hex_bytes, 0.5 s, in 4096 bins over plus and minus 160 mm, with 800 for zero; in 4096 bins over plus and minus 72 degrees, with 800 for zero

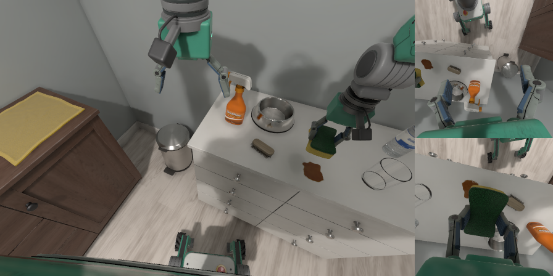R 330 381 288, 1 100 0, -90 1 43, 46. L -29 219 283, 0 100 0, -100 0 10, 116. Base. Head 6 53. Camera 555, 0 80 60, 100 0 0

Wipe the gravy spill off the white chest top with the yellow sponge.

7EB7F08567FB802800A028017CA7FD7FA8008000008027DD800800800
